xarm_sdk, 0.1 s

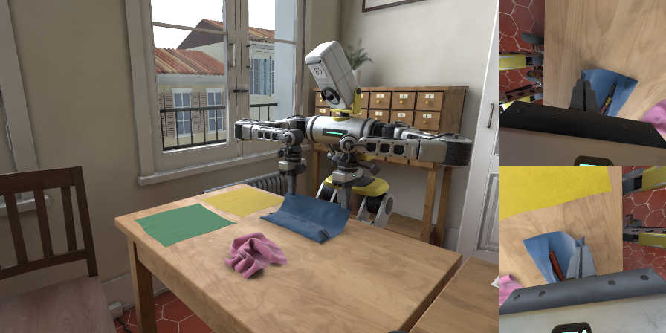R 345 -33 823, 0 0 -100, -100 3 0, 2. L 353 201 829, 0 0 -100, 100 -2 0, 2. Base. Camera 1269 690 1210, -67 -70 -24, -72 69 -1
right.set_servo_cartesian([344.6, -33.3, 823.4, 179.9, 0.0, -91.7])
right.set_gripper_position(17)
left.set_servo_cartesian([352.6, 201.0, 829.2, 180.0, 0.0, 88.6])
left.set_gripper_position(15)
base.move(0.0, 0.0, 0.0)

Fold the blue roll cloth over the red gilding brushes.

right.set_servo_cartesian([366.7, -34.9, 843.4, 179.9, -0.2, -91.7])
right.set_gripper_position(35)
left.set_servo_cartesian([375.8, 200.2, 850.2, 179.9, -0.1, 88.5])
left.set_gripper_position(2)
base.move(0.2, 0.0, 0.0)
